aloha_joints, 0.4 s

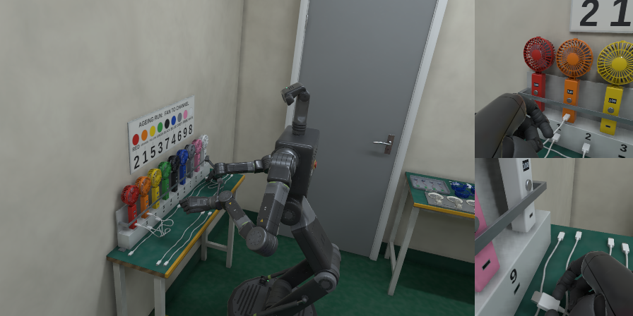R joints 31 26 -43 78 -13 -84 138, 568 -321 23, 58 -4 -81, -2 -100 3, 4, tips 18 33 106, 18 60 108, 7 45 63, -10 42 56, -22 42 51. L joints -3 48 -28 130 -24 -59 114, 440 247 162, 67 -33 -66, -67 -66 -34, 12, tips 17 -28 106, 17 -66 108, 6 -44 74, -10 -40 66, -21 -39 60. Torso joints 351. Base. Camera -194 1559 1023, 27 -88 -38, -95 -32 7
[-0.054, 0.844, -0.484, 2.265, -0.414, -1.032, 1.997, 0.13, 0.017, -0.028, 0.106, 0.017, -0.066, 0.108, 0.006, -0.044, 0.074, -0.010, -0.040, 0.066, -0.021, -0.039, 0.060, 0.542, 0.448, -0.751, 1.356, -0.222, -1.467, 2.405, 0.05, 0.018, 0.033, 0.106, 0.018, 0.060, 0.108, 0.007, 0.045, 0.063, -0.010, 0.042, 0.056, -0.022, 0.042, 0.051, 0.351, 0.000, 0.000, 0.000]

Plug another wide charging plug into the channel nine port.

[-0.055, 0.844, -0.484, 2.265, -0.414, -1.032, 1.997, 0.13, 0.017, -0.027, 0.106, 0.017, -0.066, 0.108, 0.006, -0.044, 0.074, -0.010, -0.040, 0.066, -0.021, -0.039, 0.060, 0.569, 0.419, -0.741, 1.281, -0.236, -1.448, 2.428, 0.00, 0.018, 0.037, 0.103, 0.019, 0.052, 0.104, 0.007, 0.045, 0.063, -0.011, 0.042, 0.057, -0.021, 0.041, 0.051, 0.351, 0.000, 0.000, 0.000]
